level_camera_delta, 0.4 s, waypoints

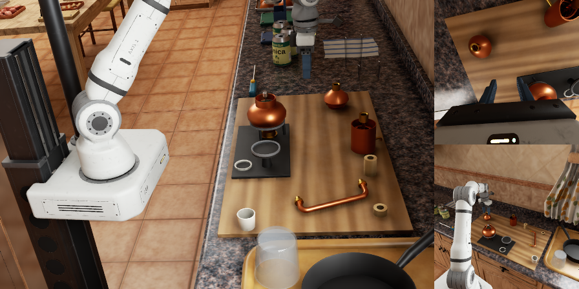R 189 615 1450, -1 100 -1, -20 -1 -98, 44. Camera 784, -6 50 87, 99 11 0

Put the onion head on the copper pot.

R590543564501500499500
